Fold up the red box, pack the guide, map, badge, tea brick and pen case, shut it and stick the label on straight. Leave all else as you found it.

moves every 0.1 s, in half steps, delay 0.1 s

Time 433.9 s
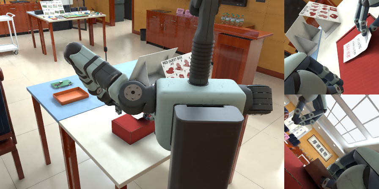C527 R510683552445560558458420543000t512534604i517543604m503541605r490539601e605643500 L475674545506599513456514411000t511467604i518460605m503459605r490458602e440572484

hold
hold
hold
R504496500
hold
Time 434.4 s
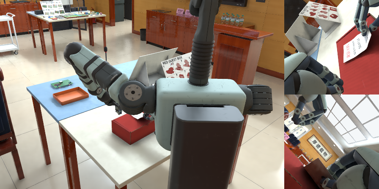C527 R510683552445560558458420543000t512534604i517543604m503541605r490539601e605643501 L475674545506599513456514411000t512467604i518460605m503459605r490458602e440572484

R502498498
hold
L504498500
R502498498500496500500 L512500510
R500498500500494500500 L522504520
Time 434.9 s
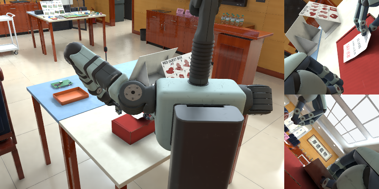C527 R510682552445560558458420543000t512534604i517543604m503541605r490539601e605643501 L476674545506599513456514411000t512467604i518460605m503459605r490458602e440572484

R500498502500492500500 L526504524
R500500500500492500500 L528504524
R500498498500492500500 L526504524
R498498498500492500500 L526504524
R498498500500492500500 L526504524
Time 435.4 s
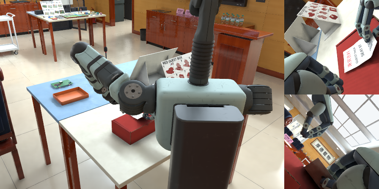C527 R509682553441560554456420541000t512534604i517543604m503541605r490539601e606641502 L481675551506599513456514411000t512467604i518460605m503459605r490458602e445573490

R500498500500492500500 L524502522
L516500514
R502498498
Lt501496499
hold
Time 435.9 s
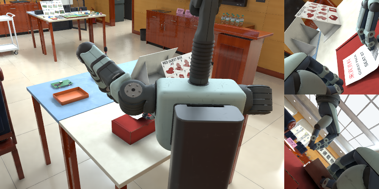C527 R509682553439560551453420538000t512534604i517543604m503541605r490539601e606640503 L486676556506599513456514411000t512467604i518460605m503459605r490458602e449574495

hold
L506500500
L522504514
L538510530
L548514538
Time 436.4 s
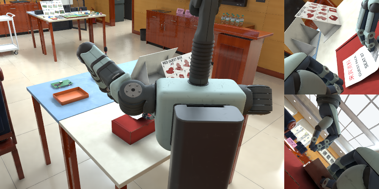C527 R509682553439560551453420538000t512534604i517543604m503541605r490539601e606640503 L487677557506599513456514411000t512466604i518459605m503459605r490458602e450575496

L548516538
L536522526500500500500
L522526514i500501499
L510526504
L506522500
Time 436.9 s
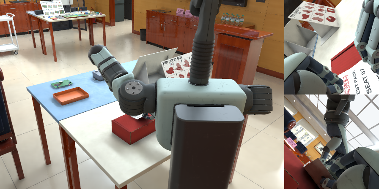C527 R509682553439560551453420538000t512534604i517543604m503541605r490539601e606640503 L497682565506599512456514411000t512466604i518459605m503459605r490458602e459580505

L502518498
L502516498
hold
L500506498t501492497i500502499m500502499
Lt503480491i499509496m501505497
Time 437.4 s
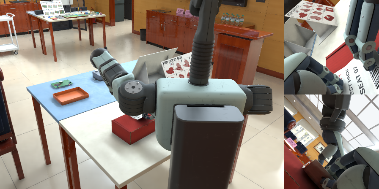C527 R509682553439560551453420538000t512534604i517543604m503542605r490539601e606640503 L497686565506599513456514411000t511466604i518460605m503459605r490458602e460584506

Lt505470483i498515492m501508495
Rt499508497i500497499m501496498 Lm501508495
Rt500503499i500499499m500499499 Li497511494
Rt500499500i500501500m500501500 Lt505477486i498512493
Rr500501500 Li499513492
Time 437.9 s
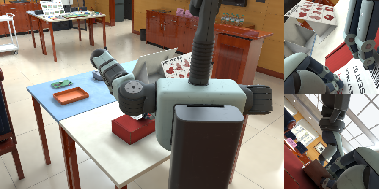C527 R509682553439560551453420538000t512534604i518544604m504542605r490539601e606640503 L497687566506599513456514411000t511460601i517463604m504460604r490458602e460584506

Rt500499500i500501500m500501500r500502500
Rt500499500i500501500m500501500 Lt506476486
Rt500496500i500503500m500503500r500504500 Li499513493
Rt500491500i500507500m500508500r500507500 Lt505479488i499511494m500507497
Rt500490500i500507501m500509500r500512501 Lt503487492i500506497m500504498
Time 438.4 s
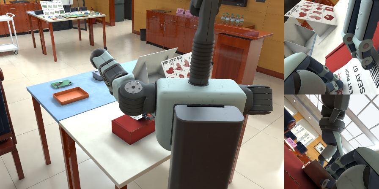C527 R509682553439560551453420538000t512532604i517545604m503544605r490540601e606640503 L497687566506599513456514411000t511460601i517463603m504460604r490458602e460584506

Rt500490500i500506501r500511501 Lt501495497i501502500m500502500
Rt500493501 Lt500504500i502497501m500499501
Lt499505501i500496502
Ri500501500m500501500 Li500497501
Lm500498502
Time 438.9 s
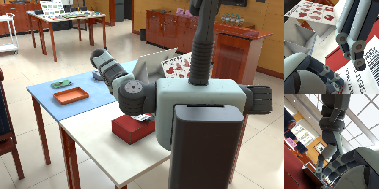C527 R509682553439560551453420538020t512520604i517553605m503553605r490553602e606640503 L497687566506599513456514411000t511461601i520461604m503460604r490458602e460584506

Rt500501500
Rt500504500 Li501498501
Rt500505500
Rt500505500 Lt499503500m499498501
Rt500503500
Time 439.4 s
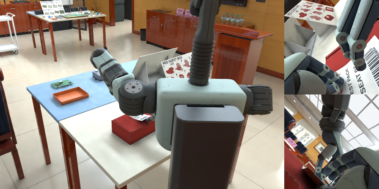C527 R509682553439560551453420538019t513522605i518553605m503554605r490554602e606640503 L497687566506599513456514411000t512462601i520458605m503460604r490458602e460584506

hold
Li499501500
hold
R506496494
R512494488
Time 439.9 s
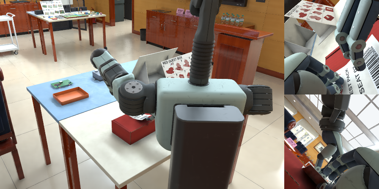C527 R509682553439560551453420538016t513525605i518553605m503554605r490554602e606640503 L497687566506599513456514411000t512464601i520458605m503460604r490458602e460584506

R518494480e524504498
R522494476 Li500501500
R528494472
R532488468
R538482460 Li499501500
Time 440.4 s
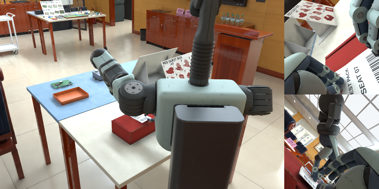C527 R514681547439560551453420538016t513525605i518553605m503554605r490554602e612640502 L497687566506599513456514411000t511464601i520459605m503460604r490458602e460584506

R544474454 L500502496i499501500
R554466446 L506502490t499500501
R558458440 L516502480
R546466454500500502500 L524504472i500501499
R522484478 L526504470t499500500m500499501
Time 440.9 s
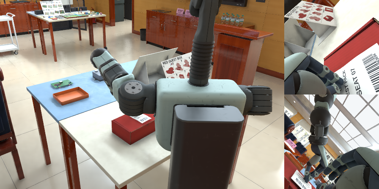C527 R527673534439560551453420538016t513525605i518553605m503554605r490554602e626635502 L499687564506599513456514411000t511464602i519459605m502460604r490458602e461584506

L526504470
L526504470t500499500i499501500e502502502
L526504470t502486495i498508497m501503499
L526506468t504476488i498514493m501507497
L526504468t505474485i497517491m502508495
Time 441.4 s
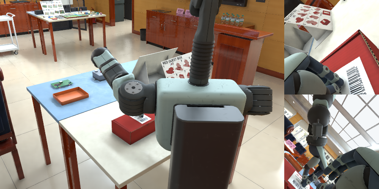C527 R528672533438560551454420538016t513525605i518553605m503554605r490554602e628635501 L506687557506599513456515411000t511461601i519460605m503459605r490458602e461583506

L526504470t505476486m502508495
L520504478
hold
L502502494t506478487m502509495
Lt505480487
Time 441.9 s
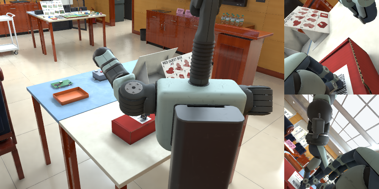C527 R528672533438560551454420538016t513525605i518553605m503554605r490554602e628635501 L510687553506599513456515411000t511458601i517462604m503458605r490458602e463583507

Lt503487492i500510495m501507497
Lt502494496i501505498m500504498
Lt501502500i502499500m500502500
R500500498 Lt501505501i504497501m501501501
Lt499505501
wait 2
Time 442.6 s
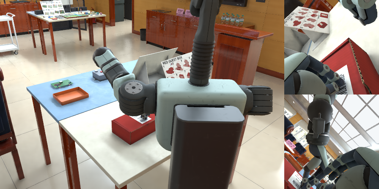C527 R528672533438560551454420538016t513525605i518553605m503554605r490554602e628635501 L510687553506599513456515411000t511461601i520461604m503459605r490458602e463583507

R524486500t500499500i500501500r500501500 L498486494i501498501
R548470504t500496500i500504500m500504500r500504500e550470494 L494470492t498507501i501494502m499495501r499496501
R562460506t500492500i500508500m500508500r500508500 L482458488t498519503i502484504m498483503r499486502
R558464504t500490500i500510500m500510500r500510500 L468456480t498529502i502473504m499476502r500477501
R536478502t500488500i500511500m500511500r500511500 L446458470t500527501i500475501m500479500r500475499
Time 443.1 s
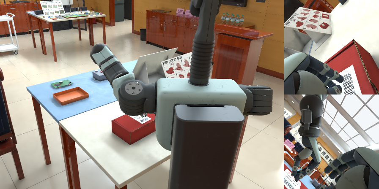C527 R537667534438560551454420538026t513520605i518558605m503559605r490559602e636630500 L507681551506599513456514411008t510471602i522451607m501450607r489450603e461578505

R512492500t500489500i500510500m500510500r500511500 L428462464m502488498r501483499
Ri500507500r500507500 L418462460t501508500i498491498m502491498r500491499e432474428
R498498498 L418462460t501502501i498495498m501494499
L420462460t501500501i498496498
L422462460i498498498
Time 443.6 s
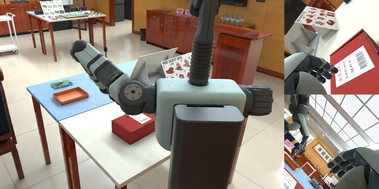C527 R540665534438560551454420538049t513508605i518570605m503570605r490571602e641626499 L488671542506599513456514411050t511493604i520431607m503430606r489429602e445570489

L422462458
L428464460t501500500
L454476474t502499501i499500499
hold
hold
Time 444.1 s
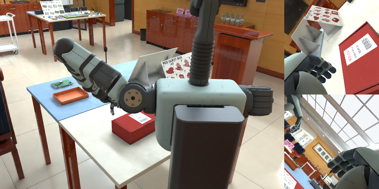C527 R540665534438560551454420538050t513508605i518570605m503570605r490571602e641626499 L472664534507599513456515411051t512493604i518429606m503429606r489429602e436564469

hold
hold
hold
hold
R502498496
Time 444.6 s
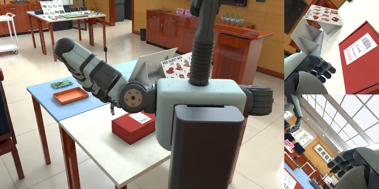C527 R540665534438560551454420538050t513508605i518570605m503570605r490571602e641626499 L472664534506599512456514411050t513492605i517429605m503429606r489429602e436564469

hold
hold
hold
hold
hold
